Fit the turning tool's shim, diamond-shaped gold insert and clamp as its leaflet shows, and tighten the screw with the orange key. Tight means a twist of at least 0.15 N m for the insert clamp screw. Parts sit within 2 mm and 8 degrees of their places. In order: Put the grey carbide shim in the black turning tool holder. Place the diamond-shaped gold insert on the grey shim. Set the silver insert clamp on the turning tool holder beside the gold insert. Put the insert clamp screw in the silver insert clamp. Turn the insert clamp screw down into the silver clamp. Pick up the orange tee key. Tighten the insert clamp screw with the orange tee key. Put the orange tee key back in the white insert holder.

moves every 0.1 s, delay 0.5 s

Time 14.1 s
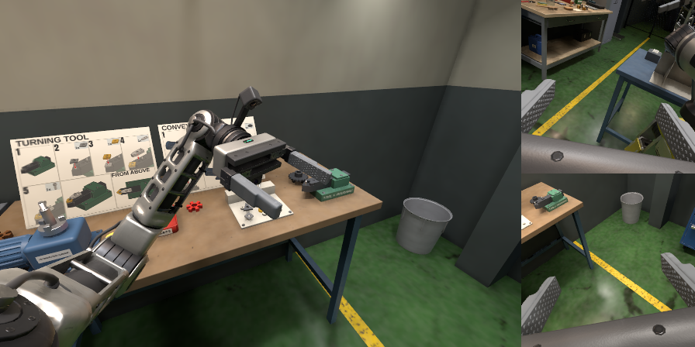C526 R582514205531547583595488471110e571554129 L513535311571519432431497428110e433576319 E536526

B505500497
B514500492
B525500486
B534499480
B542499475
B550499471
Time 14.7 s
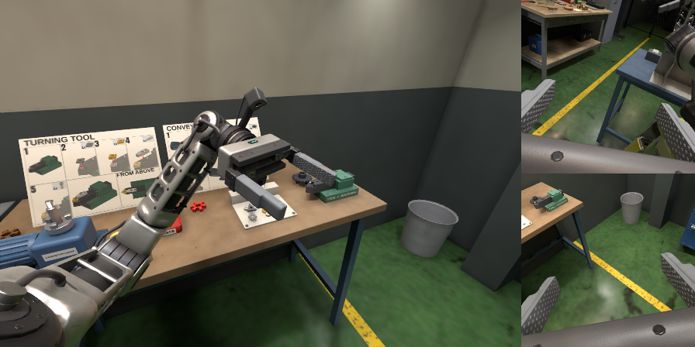C526 R582514205532547582595488471110e571554129 L513534311570519431431497428110e434576319 E536526

B556498467
R501500501 B560498464
B564498463
B566498462
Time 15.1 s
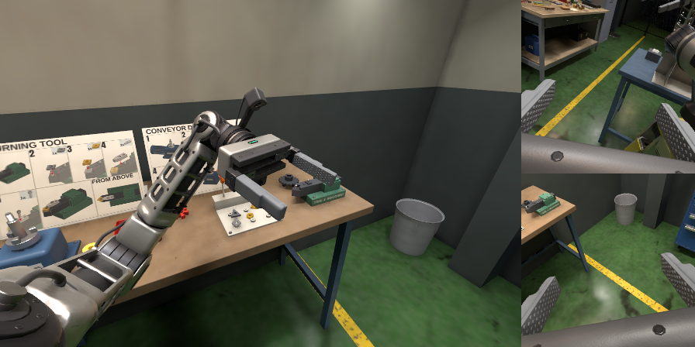C526 R582514205532547582595488470110e571554129 L513534311570519432431497428110e434576319 E536526

B566497461
L501500500 B564497461
B562498463
B558499466
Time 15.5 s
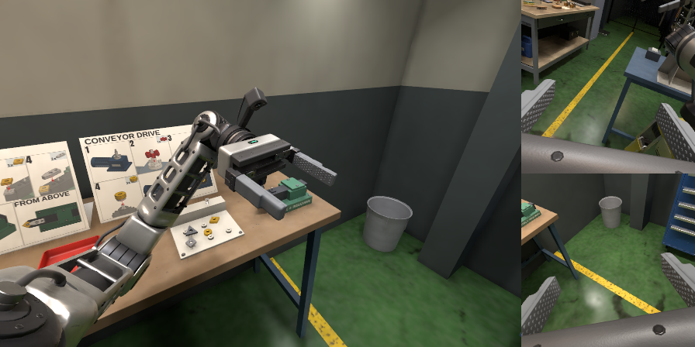C526 R582514205532547582595488471110e571554129 L513534311570519431431497428110e434576319 E536526

B553499469
B546498473
B537499478
B528500483
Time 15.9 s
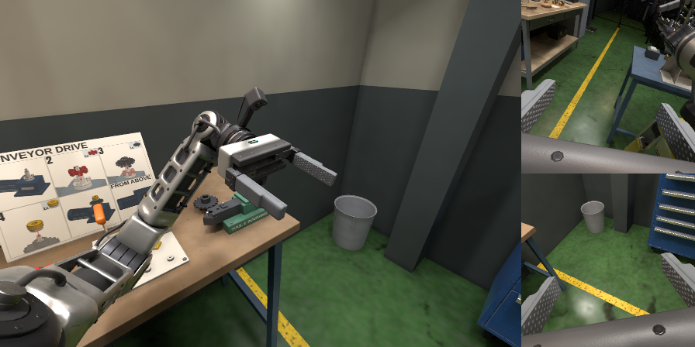C526 R582514205531547582595488471110e571554129 L513535311570519431431497428110e434576319 E536526

B520500488
R499500500 B510500494
B503500502
B500500513
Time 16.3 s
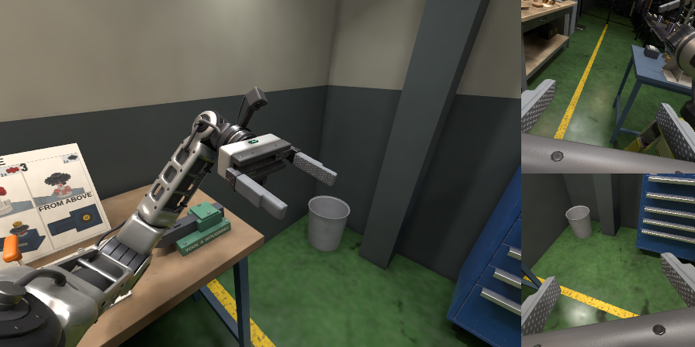C526 R582514205531547582595488471110e570553128 L513535311570519431431497428110e431576317 E536526

B502500526
L499500501 B504500537
B506500548
B507500557
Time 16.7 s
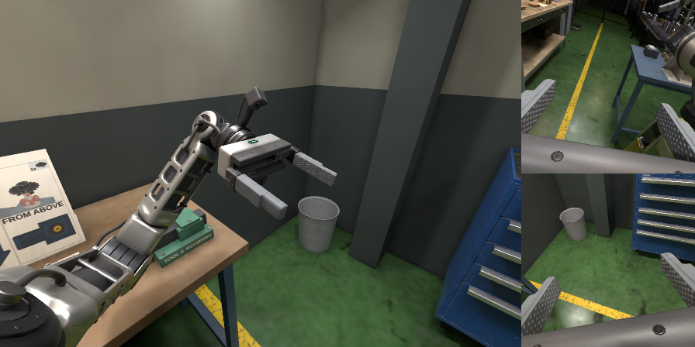C526 R582514205531547582595488471110e571553129 L513535311570519431431497428110e434576319 E536526

R500500501 B507500564
B507501570
B508501573
B508501574
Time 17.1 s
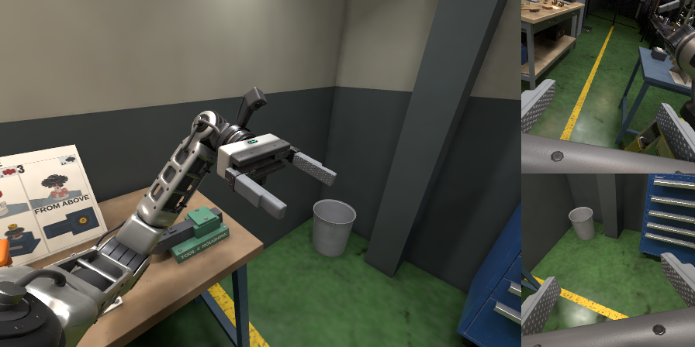C526 R582514205531547582595488471110e571554129 L513534311570519432431497428110e433576319 E536526

L500501500 B507500573
B507500571
B507500565
B506501558
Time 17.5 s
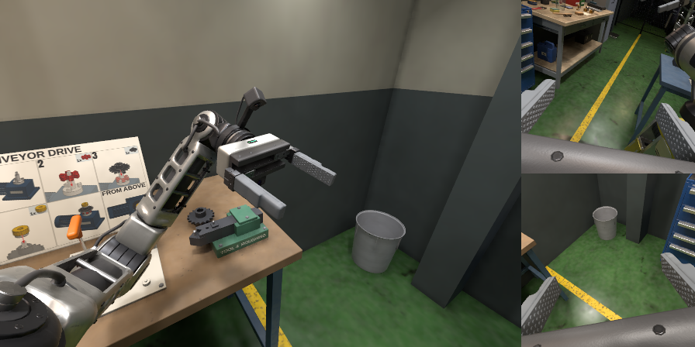C526 R583514205531547582595488471110e571553129 L513534311570519432431497428110e434576319 E536526

B505501549
B504500539
B503500527
R500500499 B501500515
